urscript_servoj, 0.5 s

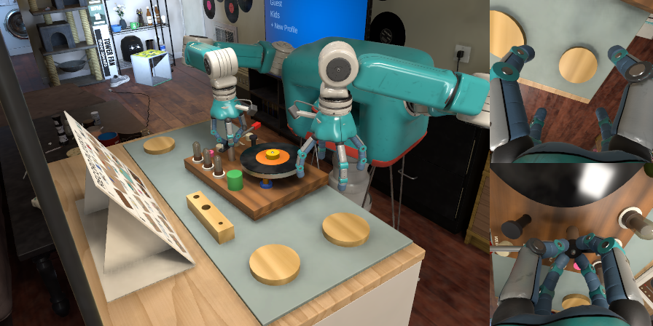R joints 105 40 -72 89 -74 96 -73, 467 -75 106, -4 -1 -100, 83 -56 -3, 15, tips 0 -13 122, 17 0 123, 0 16 123, -13 0 122. L joints 101 69 -66 94 -73 104 -73, 489 283 168, 1 -1 -100, -54 -84 0, 110, tips 0 62 123, 62 0 123, 0 -62 123, -61 0 123. Torso joints 273. Base. Camera 1059 710 584, -55 -68 -49, -75 65 -6
servoj([1.8378, 0.6941, -1.2510, 1.5607, -1.2946, 1.6805, -1.2741]) # right
rq_move(224) # right
set_thumb([0.000, -0.013, 0.122]) # right
set_index([0.017, 0.000, 0.123]) # right
set_middle([0.000, 0.016, 0.123]) # right
set_ring([-0.013, 0.000, 0.122]) # right
servoj([1.7624, 1.2043, -1.1464, 1.6339, -1.2734, 1.8186, -1.2684]) # left
rq_move(33) # left
set_thumb([0.000, 0.062, 0.123]) # left
set_index([0.062, 0.000, 0.123]) # left
set_middle([0.000, -0.062, 0.123]) # left
set_ring([-0.061, 0.000, 0.123]) # left
set_torso([0.273])
set_base([0.000, 0.000, 0.0000])

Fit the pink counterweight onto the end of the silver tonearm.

servoj([1.8493, 0.7184, -1.2667, 1.6184, -1.3171, 1.6391, -1.0082]) # right
rq_move(254) # right
set_thumb([0.001, -0.001, 0.115]) # right
set_index([-0.007, 0.002, 0.108]) # right
set_middle([0.003, -0.007, 0.108]) # right
set_ring([0.004, 0.002, 0.113]) # right
rq_move(32) # left
set_index([0.062, 0.000, 0.124]) # left
set_ring([-0.062, 0.000, 0.123]) # left
set_base([0.000, 0.000, 0.0003])
